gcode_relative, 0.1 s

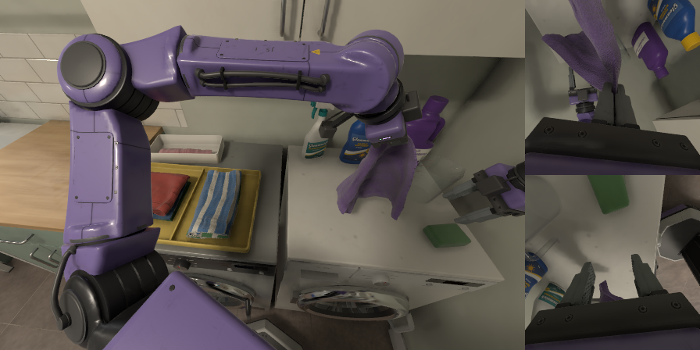R 603 -228 179, 6 27 -96, -89 -43 -18, 56. L 534 -20 352, 61 -45 -65, 79 39 47, 7. Base. Head 32 46. Camera 119 42 572, 59 37 -72, 53 -85 0

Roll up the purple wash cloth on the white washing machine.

T2 G91 G1 X0.0 Y0.0 Z0.0 A0.0 B0.0 C0.0 S7.3
